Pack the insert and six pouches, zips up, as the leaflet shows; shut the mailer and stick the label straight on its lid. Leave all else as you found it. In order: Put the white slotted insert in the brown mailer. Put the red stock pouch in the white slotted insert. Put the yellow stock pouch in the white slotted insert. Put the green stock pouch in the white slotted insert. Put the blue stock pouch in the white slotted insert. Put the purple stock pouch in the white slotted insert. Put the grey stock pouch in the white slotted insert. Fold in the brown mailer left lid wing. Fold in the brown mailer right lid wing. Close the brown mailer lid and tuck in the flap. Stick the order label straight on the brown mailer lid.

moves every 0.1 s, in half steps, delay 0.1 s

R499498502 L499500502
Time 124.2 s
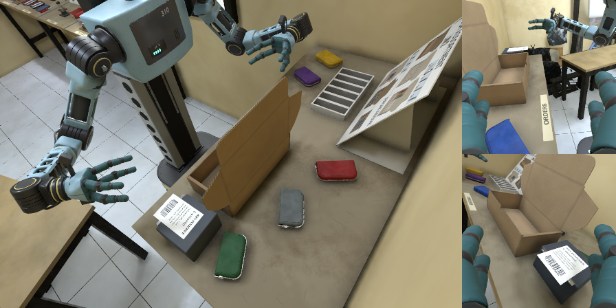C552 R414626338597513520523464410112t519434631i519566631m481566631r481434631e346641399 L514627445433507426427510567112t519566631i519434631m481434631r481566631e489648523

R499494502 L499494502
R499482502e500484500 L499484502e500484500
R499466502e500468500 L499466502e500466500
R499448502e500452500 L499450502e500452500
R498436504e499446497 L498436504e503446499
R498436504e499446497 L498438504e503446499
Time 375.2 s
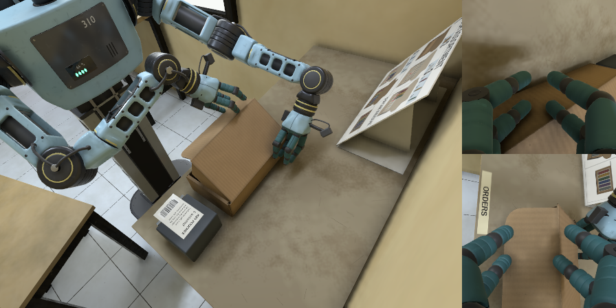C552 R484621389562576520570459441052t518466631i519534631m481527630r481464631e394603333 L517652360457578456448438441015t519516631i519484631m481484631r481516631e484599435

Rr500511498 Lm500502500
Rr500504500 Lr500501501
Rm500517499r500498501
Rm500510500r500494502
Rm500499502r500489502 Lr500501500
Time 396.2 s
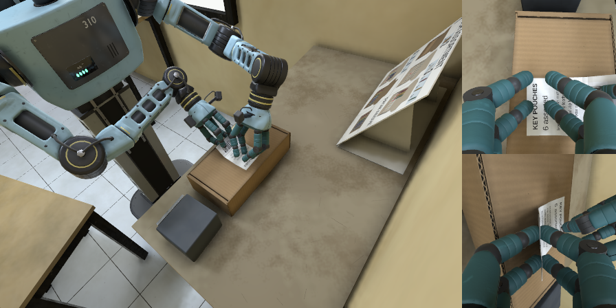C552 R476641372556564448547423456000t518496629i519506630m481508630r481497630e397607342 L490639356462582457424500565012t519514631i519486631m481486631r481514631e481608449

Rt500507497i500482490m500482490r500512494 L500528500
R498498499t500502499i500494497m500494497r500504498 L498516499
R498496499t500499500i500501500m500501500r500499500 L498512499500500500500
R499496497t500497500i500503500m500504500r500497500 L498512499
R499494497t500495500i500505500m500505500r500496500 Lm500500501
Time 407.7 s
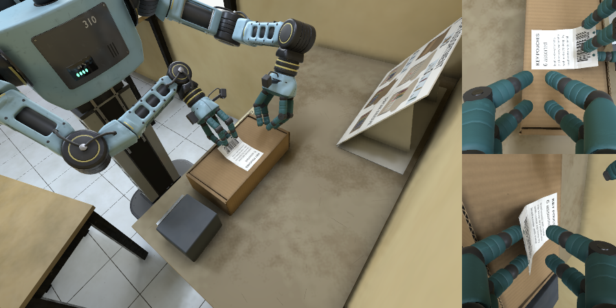C552 R478638371552564444544424453022t519477631i519515630m481515630r481481630e400605343 L508629373462582457425500566012t519514631i519486631m481485631r481514631e486602458

R498490499
R498488499
R498488499
R498490499
hold
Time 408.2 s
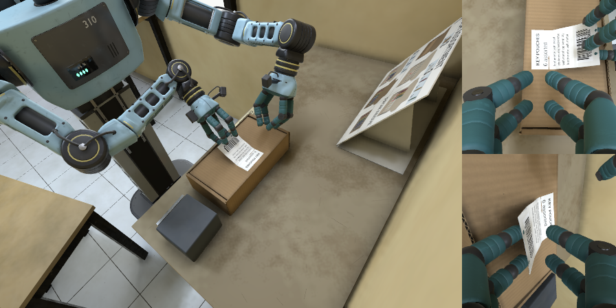C552 R478636371552565444544424453022t519477631i519515630m481515630r481481630e400604343 L508629373462582457425500566012t519514631i519486631m481485631r481514631e486602458

Rt500499500i500501500m500501500r500499500
R496498500t500496500i500504500m500504500r500496500
Rt500494500i500506500m500506500r500494500
Rt500489500i500514500m500514500r500489500
Rt500489500m500513500r500488500
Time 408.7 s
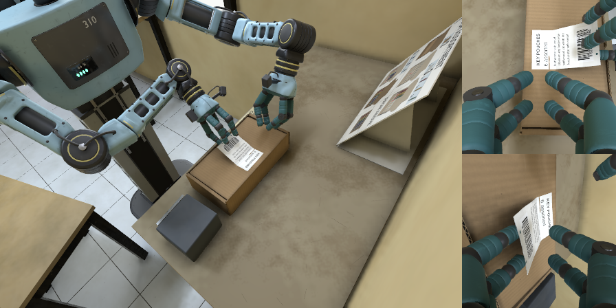C552 R478636370552564444544424453035t519471631i519522630m481521631r481474630e400604343 L508629373462582457425500566012t519514631i519486631m481485631r481514631e486602458

Rt500491500i500509500r500490500
Rr500493500
Rt500499500i500497500m500497500r500501500
Rt500513498i500482496m500481495r500520496
Rt500525494i500466488m500466487r500537488
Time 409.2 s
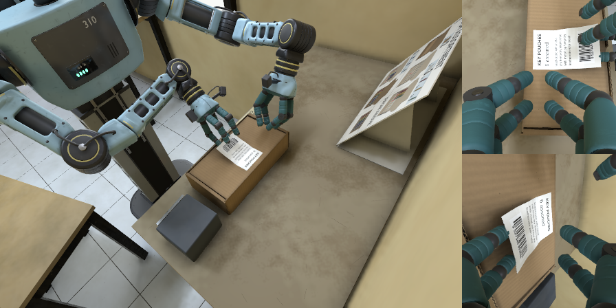C552 R478636371552564444544424453043t519466630i519525630m481525630r481470630e400604343 L508629373462582457425500566012t519514631i519486631m481485631r481514631e486602458

Rt500529491i500462481m500462481r500541482
Rt500513497i500482492m500482492r500520492
Rt500505501i500496501m500492499r500508499
Rt500498503i500506506m500500503r500500503
Rt500494504i500510507m500505505r500495505
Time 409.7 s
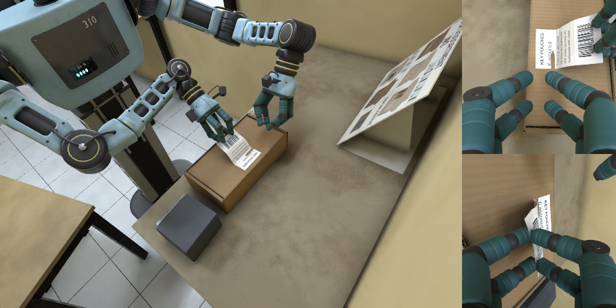C552 R478636371552564444544424453000t519487627i519500622m481503624r481492626e400604343 L508629373462582457425500566012t519514631i519486631m481485631r481514631e486602458

Rt500493503i500510505m500506504r500493503 L497498501500502500500
Rt500494502i500509504m500508504
Ri500506502r500495501
Rt500498500i500505502m500505502
Rt500498500i500504501m500504501r500497501
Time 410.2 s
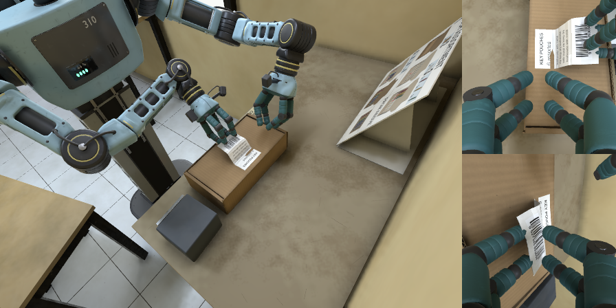C552 R478636371552564444544424453017t519480630i519512629m481512629r481484630e400604343 L508629373461582457425500567012t519514631i519486631m481485631r481514631e486602458

Rt500498500i500503501
Rm500503501r500498501
Ri500502501
R497498501502500501500t500498500r500498500
R497496501505500504500
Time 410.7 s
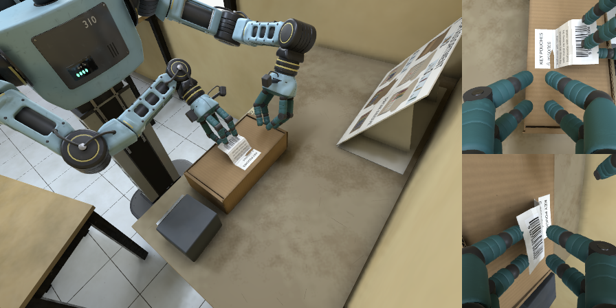C552 R478636371552565444544424453022t519478630i519516631m481516631r481481631e400604343 L508629373461582457425500567012t519514631i519486631m481485631r481514631e486602458

R498494499511500509500i500501500m500501500r500499500
R498492499517500516500i500501500
R498492499524500521500
R498490499525500524500
R498490499525500522500t500497500i500510500m500510500r500493500
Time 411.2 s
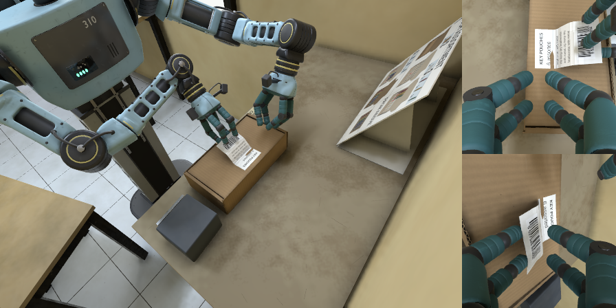C552 R478635371544577453552436444024t519476631i519517631m481516631r481480631e400604343 L508629373461582457425500567012t519514631i519486631m481485631r481514631e486602458

R498492499522500520500t500493500i500514500m500515500r500486500
R498494499516500513500r500485500
Ri500507500r500488500
Rm500503500
hold
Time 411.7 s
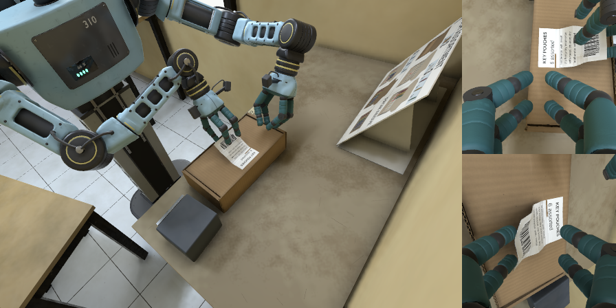C552 R478634371536585461558447438045t519469630i519530631m481531631r481465631e401604344 L508629373461582457425500567012t519514631i519486631m481485631r481514631e486602458

Rr500498500
Rr500499500
Rr500501500
R495498502497500497500r500503500
R494500504491500492500r500504500
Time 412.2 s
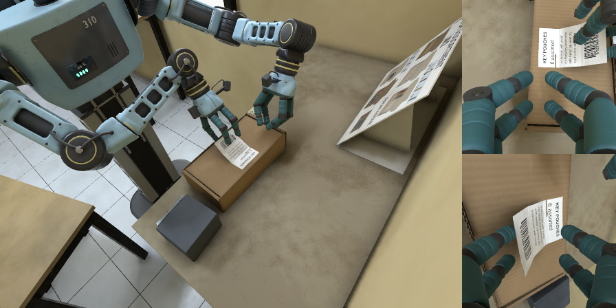C552 R478634371537585461557447438045t519469630i519531631m481531631r481465631e401604344 L508629373461582457425500567012t519514631i519486631m481485631r481514631e486602458

R491504505483500484500r500504500
R488506508476500479500 L496500498
R484508511471500472500e497502497 L489502491
R484508513468500469500 L478506480
R484508511466500468500 L461510464501502498500
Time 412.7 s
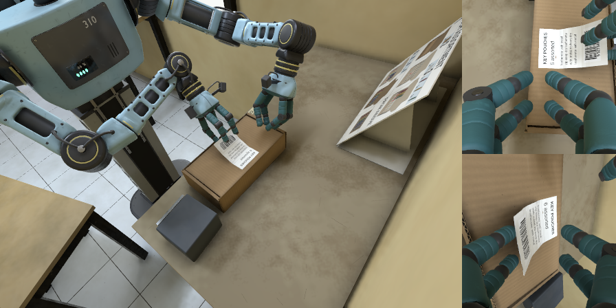C552 R476635372549570448547429449045t519469630i519531631m481531631r481468631e400605343 L507630372461582457426500567012t519514631i519486631m481485631r481514631e486602457

R484508513468500469500 L446516448501504498500
R486508512471500472500 L433520438
R487506510475500476500 L426524433498504499500
R491504507483500484500 L430528439498504499500
L440532452
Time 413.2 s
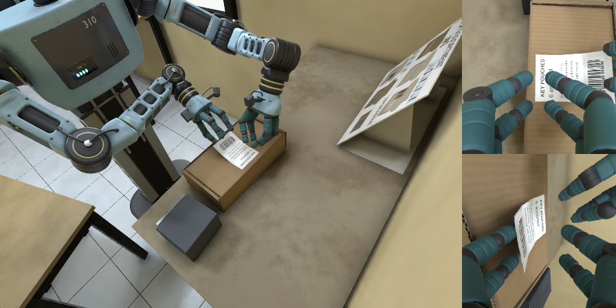C552 R474636374560548435532412465045t519469630i519531631m481531631r481469631e400606346 L494634360461582458427500569012t519514631i519486631m481485631r481514631e483606450

L454538471500502500500
L469542487
L482538497
L488532502
R497498501 L495522502
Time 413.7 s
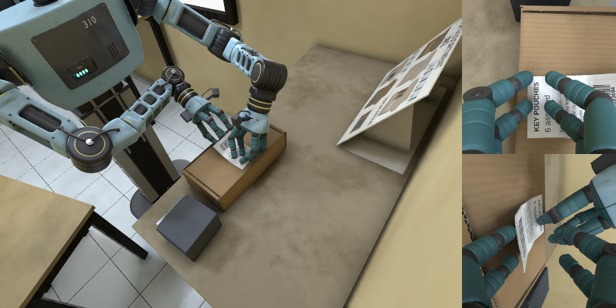C552 R474636374560546435531411466045t519469630i519531631m481531631r481469631e400606346 L488642357460582459428500569012t519514631i519486631m481486631r481514631e480609449

R495500502 L495518502
R491500505
R487500510 Lm500501501
R483500514 Lr500501501
R479500517
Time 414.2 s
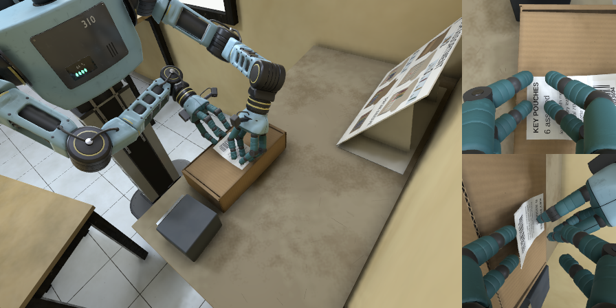C552 R472636376560546435531411466045t519469630i519531631m481531631r481469631e400607346 L488642357461582458428502569012t519514631i519486631m481485630r481514630e480609449

R481500518 Lm500502501
R485500515
R489500510
Lr500501501
Lm500502501
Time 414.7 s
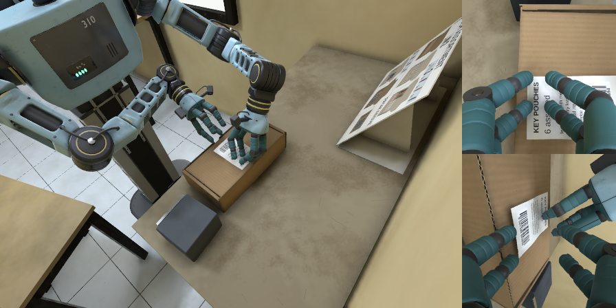C552 R469636379560546435531411466045t519469630i519531631m481531631r481469631e400608348 L488642357461582458428502569012t519514631i519486631m481485631r481514631e480609449

Lr500501502
hold
Lm500502501
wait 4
R501500498 Lm500503500
R503500499
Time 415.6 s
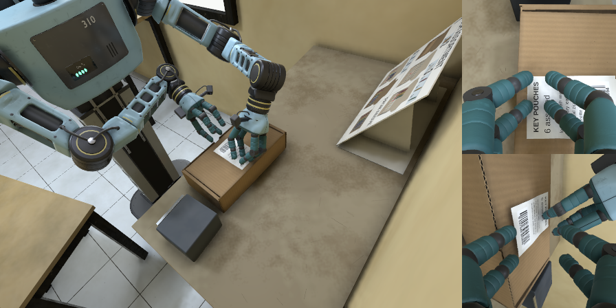C552 R469636379560546435531411466045t519469630i519531631m481531631r481469631e400608348 L488642357461582458428501569012t519514631i519486631m481486631r481514631e480609449

hold
hold
Lr500502500
hold
hold
R487496494501496503500
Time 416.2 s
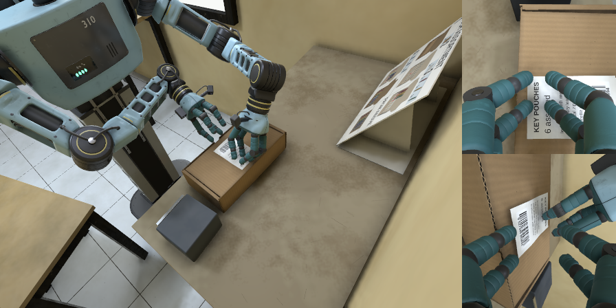C552 R469636379560546435531411466045t519469630i519531631m481531631r481469631e400608348 L488642357461582458428502569012t519514631i519486631m481486631r481514631e480609449

R472492488504492506500e489494465 L495516502
R450484474510486513500e473494436 L495508502r500501501
R430476459514480517500e457490412 L494498504
R419470441518476523500e436486390 L484488511
R413464428521472527500e418478382 L476478520
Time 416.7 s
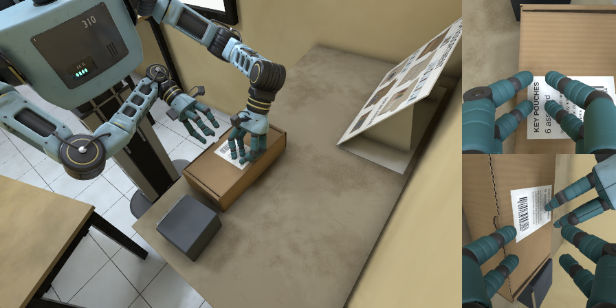C552 R461634375562554444541416464045t519469630i519531631m481531631r481469631e393606334 L488641357461582458428501569012t519514631i519486631m481486632r481515631e480609450

R413462423520472528500e403470382 L465478531r500499500
R419462426519472528500 L461486535m500500499
R433468438515478522500 L465504531r500499499
R453478453511484516500 L475516522m500498500
R472488473507492509500 L486522513
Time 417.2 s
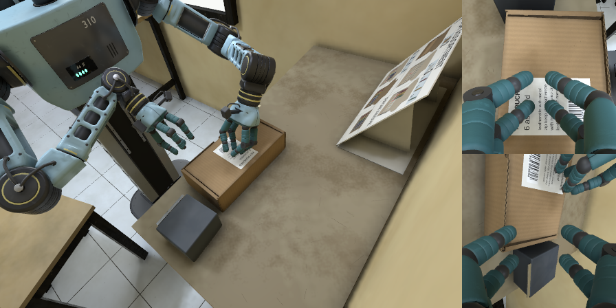C552 R446628362560571463561430463045t519469630i519531631m481531631r481469631e377601317 L482639362461582459428501569012t519514631i519486631m481487631r481514631e480611456

R488494488502496505500 L492522508m500499500
L497514503
hold
L496496505
L492486509
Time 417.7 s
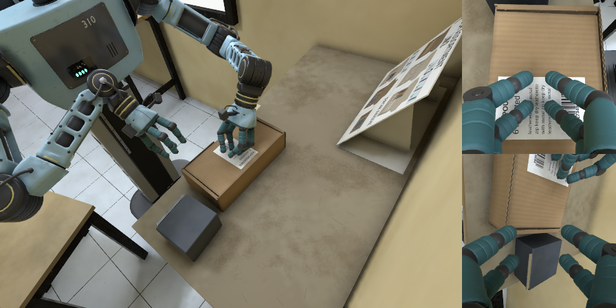C552 R443626359558574468565433464045t519469630i519531631m481531631r481469631e371599313 L480642364461582458428501569012t519514631i519486631m481486631r481514631e479612458

L481480518
L470478529
L464488533e500498535
L466502529e497498533
L476516520
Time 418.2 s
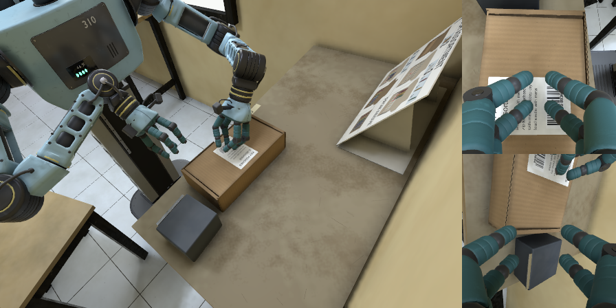C552 R443626359558574468565433464045t519469630i519531631m481531631r481469631e371599313 L476639368461582459428501569012t519514631i519486631m481486631r481514631e479611464

L486524512
L493522506
L497514503
L497502501
L499492502
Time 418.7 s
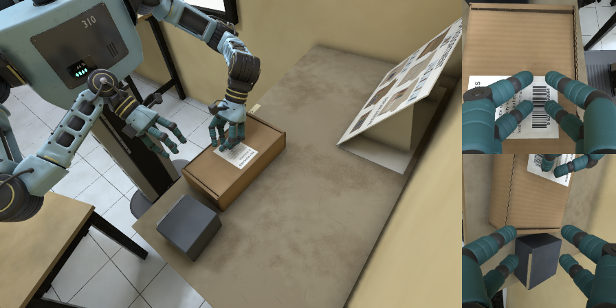C552 R443626359558574468565433464045t519469630i519531631m481531631r481469631e371599313 L474642370461582458428500569012t519514631i519486631m481486631r481514631e478612466

L507474505
L511458509
L516454513
L518460514
L512472512
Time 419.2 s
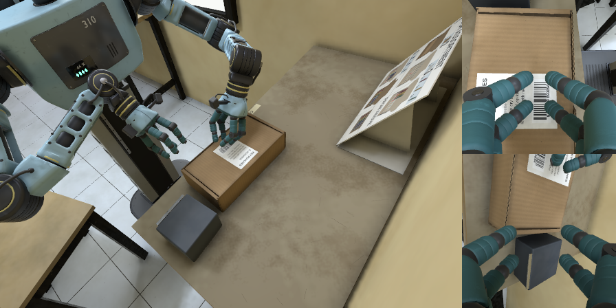C552 R443626359558574468565433464045t519469630i519531631m481531631r481469631e371599313 L476636372461582459428500569012t519514631i519486631m481486631r481514631e480610466

hold
hold
L500498500
L500498500
hold
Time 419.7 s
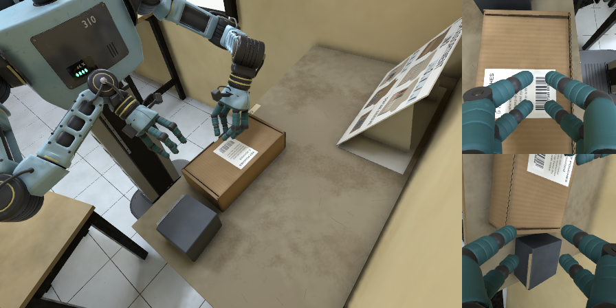C552 R443626359558574468565433464045t519469630i519531631m481531631r481469631e371599313 L477634373460582459428500569012t519514631i519486631m481486631r481514631e480609467

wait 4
R496500500
hold
hold
hold
L504496511t500506500i500494500m500494500r500506500
L513490521497500501500t500514500i500486500m500486500r500514500
L528482540497498501500
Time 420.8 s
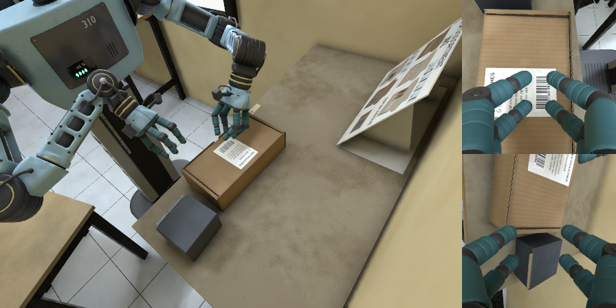C552 R443626359558574468565433464045t519469630i519531631m481531631r481469631e371599313 L479633374460582458428500569023t519520631i519481631m481480631r481519631e480608468

L539474556497496503500
L549468569496494505500
L555466574496494505500
L556466577496494505500
L556464577496494505500
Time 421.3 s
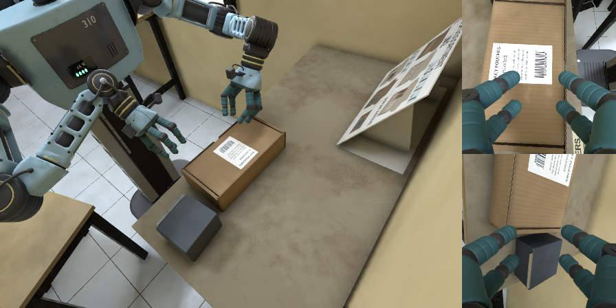C552 R443626359558574468565433464045t519469630i519531631m481531631r481469631e371599313 L489627387460579454425500567039t519528631i519472631m481472631r481528631e481603480

L554464576496494505500
L552466570497494503500
L541474557497496503500
L530480541
L514488523499498502500
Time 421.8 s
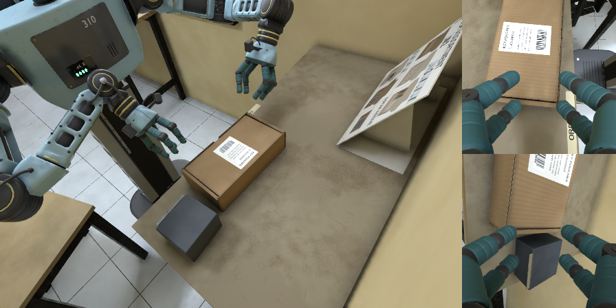C552 R443626359558574468565433464045t519469630i519531631m481531631r481469631e371599313 L500621401459577450423500564039t519528631i519472631m481472631r481528631e480597489

hold
hold
hold
hold
hold
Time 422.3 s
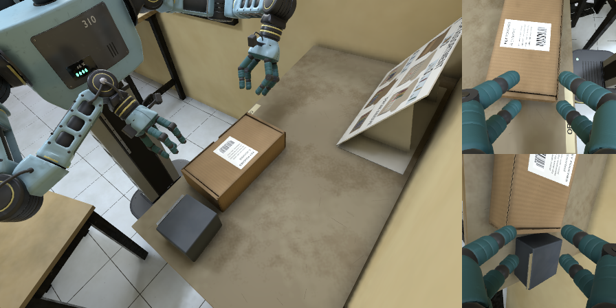C552 R443626359558574467565433464045t519469630i519531631m481531631r481469631e371599313 L501620402459576450422500563039t519528631i519472631m481472631r481528631e480596490

hold
hold
hold
hold
hold
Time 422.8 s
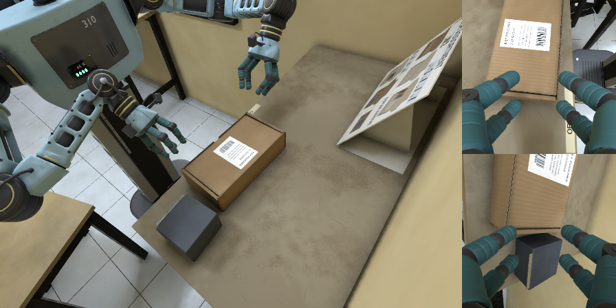C552 R443626359558574467565433464045t519469630i519531631m481531631r481469631e371599313 L501620402459576450422500563039t519528631i519472631m481472631r481528631e480596490

done
